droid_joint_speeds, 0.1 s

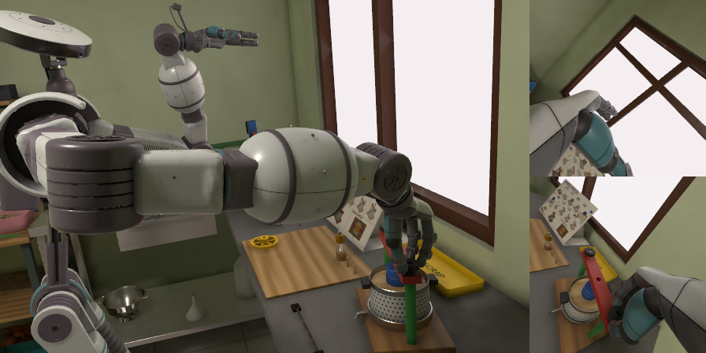R joints 110 84 -110 91 100 -44 -15, 640 -621 216, 0 0 -100, 96 28 0, 27, tips 22 35 153, 34 83 154, 9 82 154. L joints 74 16 -16 134 17 -110 112, 611 95 720, 71 -69 -17, -69 -72 3, 119, tips 21 14 152, 30 -130 154, 6 -130 154. Torso joints 556. Base. Camera 109 -1245 631, 35 90 -26, 92 -38 -11

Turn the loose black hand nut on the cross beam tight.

[-0.02, 0.06, 0.03, 0.35, -1.27, -0.09, 2.00, 0.90, 0.000, 0.000, 0.000, 0.000, 0.000, 0.000, 0.000, 0.000, 0.000, 0.00, 0.00, 0.00, 0.00, 0.00, 0.00, 0.00, 0.00, 0.000, 0.000, 0.000, 0.000, 0.000, 0.000, 0.000, 0.000, 0.000, 0.000, 0.000, 0.000, 0.00]
